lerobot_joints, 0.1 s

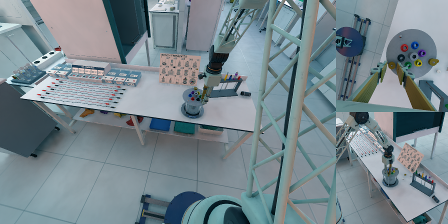R joints -6 40 110 0 30 -95, 748 72 215, -1 0 -100, 98 18 -1, 38. Torso joints 241. Base. Camera 55 223 865, 62 11 -78, 18 -98 0
{"j1.pos": -5.7, "j2.pos": 40.0, "j3.pos": 110.3, "j4.pos": 0.1, "j5.pos": 30.2, "j6.pos": -94.7, "grip.pos": 22, "t1.pos": 241.5, "forward.pos": 0.0, "left.pos": 0.0, "turn_left.pos": 0.0}

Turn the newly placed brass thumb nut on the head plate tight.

{"j1.pos": -5.8, "j2.pos": 40.1, "j3.pos": 110.3, "j4.pos": -0.2, "j5.pos": 30.0, "j6.pos": -115.2, "grip.pos": 21, "t1.pos": 241.5, "forward.pos": 0.0, "left.pos": 0.1, "turn_left.pos": 0.0}
